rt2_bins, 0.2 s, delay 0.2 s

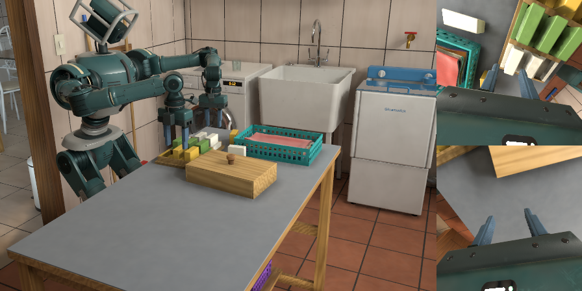R 561 -262 172, -1 0 -100, 100 -5 -1, 60. L 487 118 122, 0 -1 -100, -98 -19 0, 40. Base. Camera 1373 -1424 693, -46 82 -35, 87 48 -1

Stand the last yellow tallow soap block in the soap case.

0 128 128 128 128 128 128 117 136 153 128 127 128 133 157 128 128 128
